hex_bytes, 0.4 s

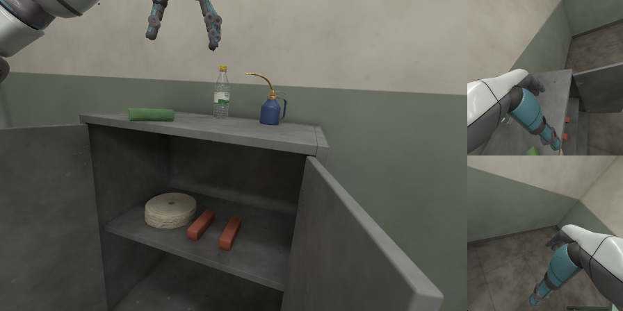R 370 -222 18, 0 100 0, 97 0 25, 119, tips 21 -14 152, 30 130 154, 6 130 155. L -122 -129 538, 1 100 -2, -95 1 -30, 117, tips 22 11 153, 30 -126 155, 6 -127 154. Camera 986, 2 26 97, 100 -7 0

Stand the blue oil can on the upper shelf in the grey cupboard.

8058008008008007FE00080080080080080080080080080070169A8EB8509B452D2A580375281D7FE85D80F8018337FF
